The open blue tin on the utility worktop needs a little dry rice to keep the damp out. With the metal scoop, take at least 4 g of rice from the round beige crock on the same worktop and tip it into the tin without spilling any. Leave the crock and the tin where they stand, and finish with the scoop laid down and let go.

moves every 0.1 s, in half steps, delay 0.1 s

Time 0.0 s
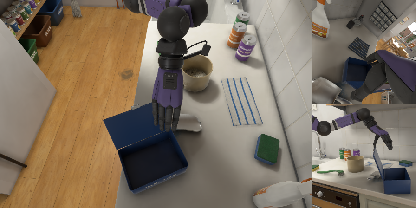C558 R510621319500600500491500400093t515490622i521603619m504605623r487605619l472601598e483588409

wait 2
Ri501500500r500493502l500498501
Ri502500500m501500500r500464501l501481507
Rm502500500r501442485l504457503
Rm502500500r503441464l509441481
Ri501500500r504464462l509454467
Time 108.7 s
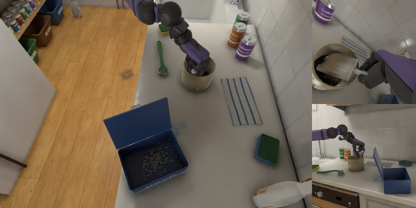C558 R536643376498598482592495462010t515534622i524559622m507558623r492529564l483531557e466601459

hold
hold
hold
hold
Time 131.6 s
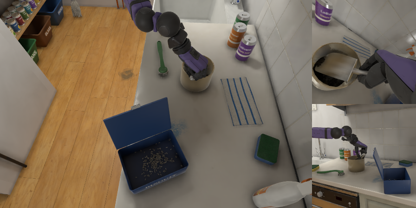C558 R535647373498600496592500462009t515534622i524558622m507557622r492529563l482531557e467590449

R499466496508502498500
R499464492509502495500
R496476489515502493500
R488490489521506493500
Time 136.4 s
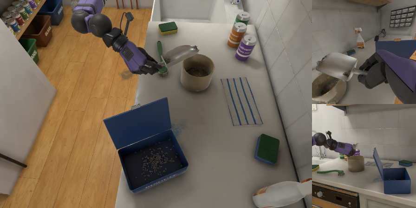C558 R496629371570570514528491405009t516534622i524559622m506558622r492529564l482531557e437607460

R452418469490506501500
R457424470490504503500
R463440478492504502500
R476456485
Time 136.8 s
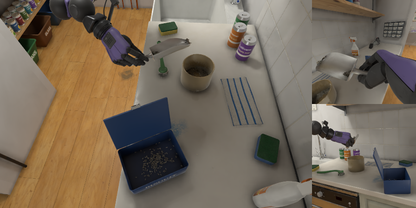C558 R485612363569572505525483405009t516534622i524559622m506558622r492529564l482531557e432601455

R487478494497502499500
hold
R501500502500500500500t503522490i497489496
hold
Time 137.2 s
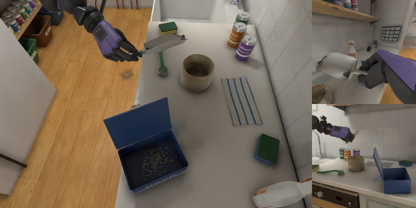C558 R482606361568573502523481405009t516534622i524559622m506558622r492529564l482531557e430599453

hold
hold
Rt502520491i498487496 B501500500
B507500500
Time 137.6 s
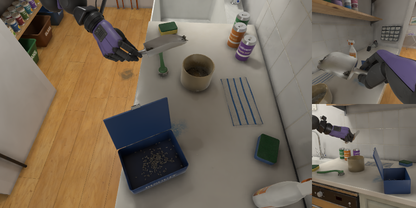C558 R482606361568573502523481405009t516535622i523560622m506558623r492529564l482531557e430599453

B517500500
B529500500
B541500500
B551500499
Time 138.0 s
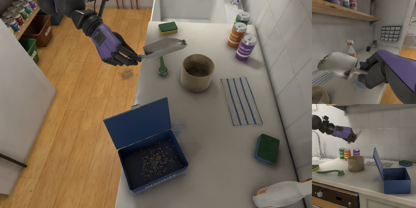C558 R481606355568573502523481405009t516535622i523560622m506558623r492529564l482531557e429599447

B559500499
B564501500
B567501500
B568500500
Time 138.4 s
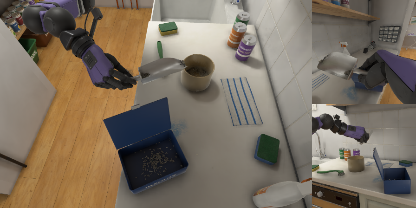C558 R479606332568573502523481405009t516535622i523560622m506558623r492529564l482531557e427599423

B567500499
B563501499
R500500500 B556501499
B548500500
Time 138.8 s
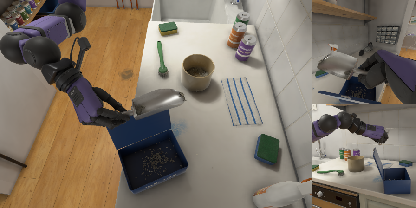C558 R476606304568573502523481405009t516535622i523560622m506558623r492529564l482531557e424599396

B538500500
B527501500
B514501500
Rt501520491
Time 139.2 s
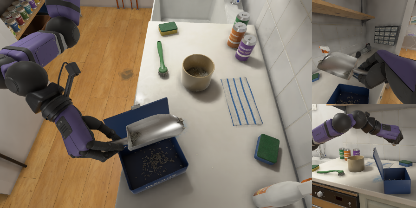C558 R475606287568573502523481405009t516535622i523560622m506558623r492529564l482531557e423599379

hold
hold
hold
hold
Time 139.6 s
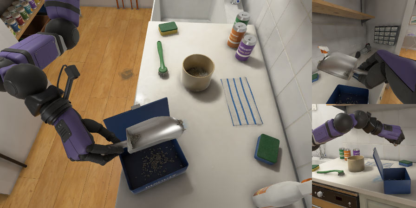C558 R475606286568573502523481405009t515535622i523560622m506558623r492529564l482531557e423599378

hold
hold
hold
R491518497
R481538494502502499500
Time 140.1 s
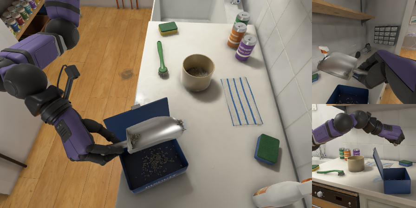C558 R475606286568573502523481405009t515535622i523560622m506558623r492529564l482531557e423599378

R468560492502504499500
R460574486502504499500
R449588487504506501500
R449592485503506501500
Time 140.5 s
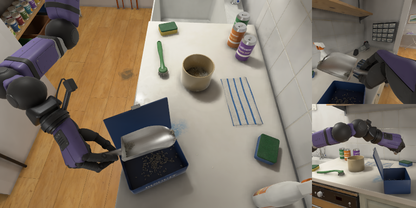C558 R469617284568573502521482404009t515535622i523560622m506558623r492529564l482531557e421601380

R445594486503506501500
R448588488501506504500
R461556490494504513500
R481522494483502520500
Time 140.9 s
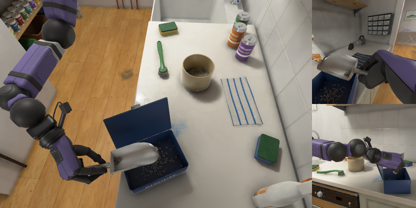C558 R458636281568574500517484403009t515535622i523560622m506558623r492529564l482531557e417602382

R498492494476500525500
R506480498475498525500
R513470500473496526500
R515470501473498528500
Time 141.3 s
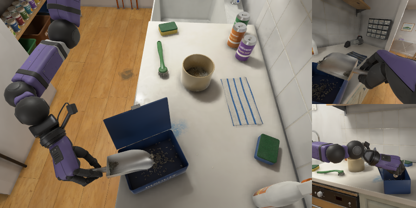C558 R455638280555583489521474406009t515535622i523560622m506558623r492529564l482531557e420606387

R519472506473498528500
R520472508473496526500
R520474510473496526500
R523476512473498526500
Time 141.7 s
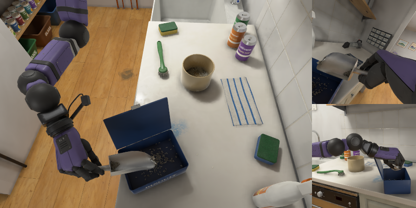C558 R458632280538588473530461413009t515535622i523560622m506558623r492529564l482531557e425612393

R526480515473496526500
R526482515474494523500
R521486512470490518500
R514492510468486511500
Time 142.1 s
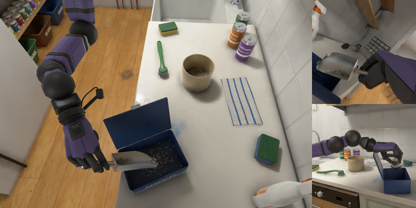C558 R463628282523587457541451423009t515535622i523560622m506558623r492529564l482531557e430617401

R508500506468482504500
R507500502469480502500
R503502503468478500500
R504502505468478500500
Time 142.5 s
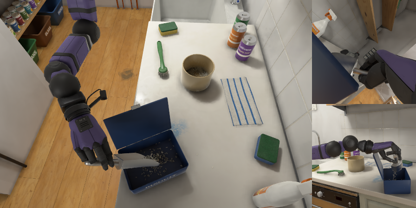C558 R465627283524577441552438441009t514535622i523560622m506558623r492529564l482531557e430619406

R503502503468478500500
R505502503468478500500
R501504504470478499500
R504504505471478501500
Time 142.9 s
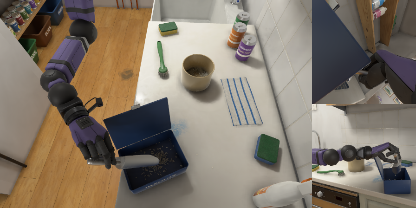C558 R466626283534562429560428465009t514535622i523559622m506558623r492529564l482531557e427618405

R501502504471480501500
R503504503475480500500
R501504502481484500500
R501502502485490501500t504519492m500494497
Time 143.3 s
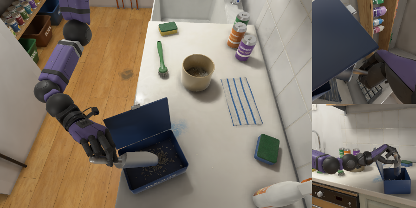C558 R467627284544547424564424490009t514535622i523559622m506559623r492529564l482531557e424615398

R501502502492494501500
hold
R499498498
hold
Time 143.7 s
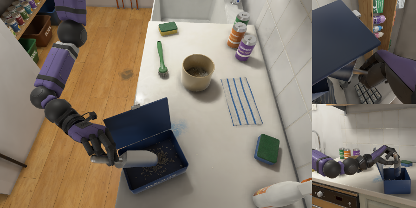C558 R467627284548542423564423499009t514535622i523559622m506559623r492529564l482531557e422612394

hold
hold
hold
hold
